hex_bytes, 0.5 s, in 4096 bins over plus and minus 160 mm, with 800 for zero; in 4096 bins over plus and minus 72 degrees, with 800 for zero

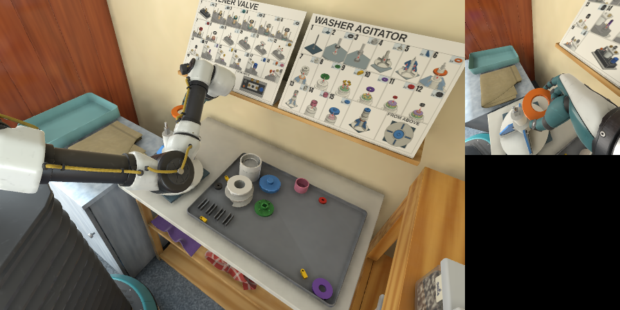R -153 514 773, -53 84 -10, -16 2 99, 53, tips 15 1 125, 14 93 125, 6 44 63, -10 43 56, -22 41 51. Base. Camera 820, 2 68 73, 100 -3 0

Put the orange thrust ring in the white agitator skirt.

A21725A179167EB6589A8800800800800800800800800800800800800800800800800800800
